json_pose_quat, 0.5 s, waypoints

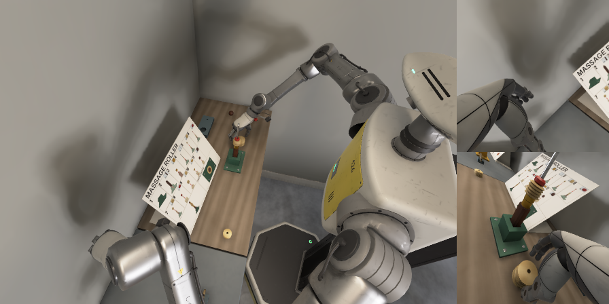R 532 -344 48, 0 0 -100, 64 77 0, 64, tips 12 11 134, 25 91 135, 7 91 135, -11 43 72. L 582 397 340, 0 0 -100, -100 0 0, 104, tips 9 10 133, 25 -112 135, 7 -113 135, -11 -113 131. Base. Camera 302 432 982, 21 -56 -80, -91 -40 4
{"right": {"position": [0.532, -0.344, 0.048], "rotation": [0.002, -0.339, -0.941, -0.001], "gripper": 0.064, "thumb": [0.012, 0.011, 0.134], "index": [0.025, 0.091, 0.135], "middle": [0.007, 0.091, 0.135], "ring": [-0.011, 0.043, 0.072]}, "left": {"position": [0.582, 0.397, 0.340], "rotation": [0.001, 0.707, -0.707, 0.000], "gripper": 0.104, "thumb": [0.009, 0.010, 0.133], "index": [0.025, -0.112, 0.135], "middle": [0.007, -0.113, 0.135], "ring": [-0.011, -0.113, 0.131]}, "base": [0.000, 0.000, 0.000]}

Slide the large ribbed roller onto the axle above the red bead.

{"right": {"position": [0.531, -0.344, 0.032], "rotation": [0.000, -0.340, -0.941, 0.000], "gripper": 0.063, "thumb": [0.012, 0.013, 0.134], "index": [0.025, 0.090, 0.135], "middle": [0.007, 0.090, 0.135], "ring": [-0.011, 0.044, 0.071]}, "left": {"position": [0.582, 0.398, 0.340], "rotation": [0.000, 0.707, -0.707, -0.001]}, "base": [0.000, 0.000, 0.001]}
